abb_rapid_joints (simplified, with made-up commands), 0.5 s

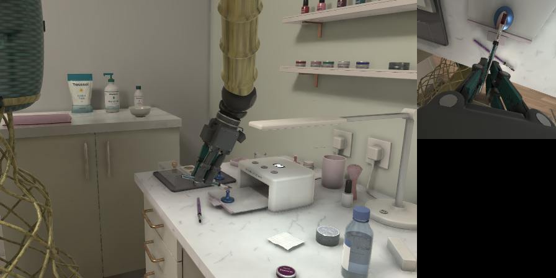R joints 106 53 33 111 111 50 42, 535 -323 99, -33 19 -93, -12 -98 -16, 9. Torso joints 797. Camera 126 -1118 394, 46 86 -22, 88 -47 1
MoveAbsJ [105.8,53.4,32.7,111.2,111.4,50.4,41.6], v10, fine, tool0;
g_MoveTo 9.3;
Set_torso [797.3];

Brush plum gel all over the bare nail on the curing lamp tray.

MoveAbsJ [106.0,53.7,32.3,111.8,110.9,50.3,41.9], v20, fine, tool0;
g_MoveTo 0.0;
